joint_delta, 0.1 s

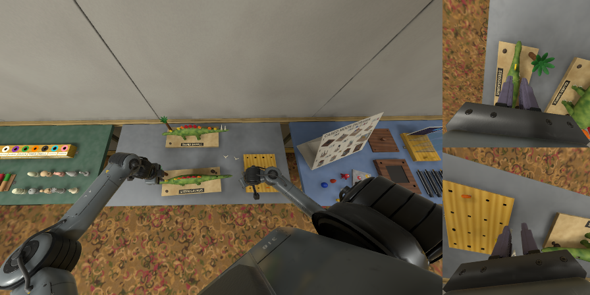R joints -29 13 -5 111 -43 -77 60, 226 -219 124, 0 0 -100, 14 99 0, 23. L joints 66 25 -96 72 -67 -15 15, 501 160 200, 0 -1 -100, 87 -50 0, 17. Torso joints 708. Base. Camera 206 -31 996, 30 -20 -93, -56 -83 0

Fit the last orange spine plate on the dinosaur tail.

R485542501498469540457500
